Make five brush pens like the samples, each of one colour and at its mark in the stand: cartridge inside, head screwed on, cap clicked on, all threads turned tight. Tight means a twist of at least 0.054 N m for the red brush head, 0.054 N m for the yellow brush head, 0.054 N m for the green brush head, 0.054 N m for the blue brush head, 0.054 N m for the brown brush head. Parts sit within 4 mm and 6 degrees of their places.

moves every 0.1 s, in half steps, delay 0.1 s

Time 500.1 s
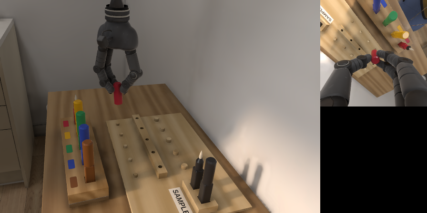C528 R470584430501600500408501540010t500484676i515516678m485517678e448463327

R392472533e491482517
R402482530e495490520
R414492527e501496520
R437502520e505504516
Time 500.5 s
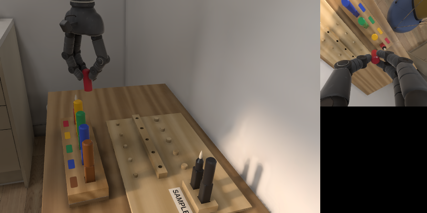C528 R446579436501600500408501540010t500484676i515516678m485517678e445458332

R459510514500502502500e507510512
R477510509
R490506505500500502500
R494502504
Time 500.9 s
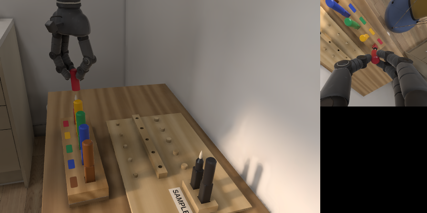C528 R441581438500600500409500541010t500484676i515516678m485517678e445459335

R496500502
hold
hold
R498516502502500504500
R498534502504498506500
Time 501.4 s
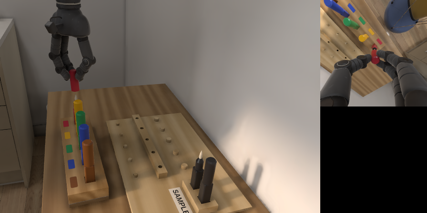C528 R440581438500600500409500541010t500484676i515516678m485517678e446459335

R498546502
R498550502
R498548502e516528507
R498542502
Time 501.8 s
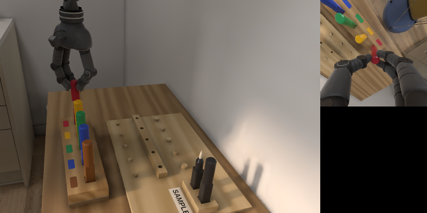C528 R440592438497600501408496540010t500484676i515516678m485517678e451468335

R496534502
R496528502
R498524500
R498528500
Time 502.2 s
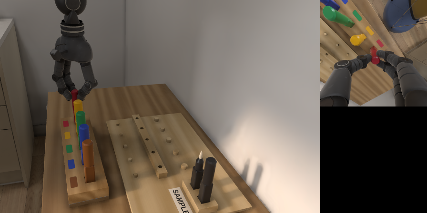C528 R440598438497600502408497540009t500484676i515516677m485517678e453471336

Rt500518492
Rt500520491i500487495m500485495
Rt500521491i500486495
Rm500484495
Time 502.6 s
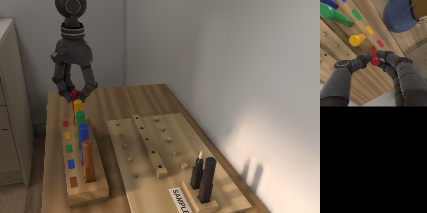C528 R440599438497600502408496540009t500484676i515515676m485516677e453472336

R496514500
R496502500
R496488500
R498480502
R498474502
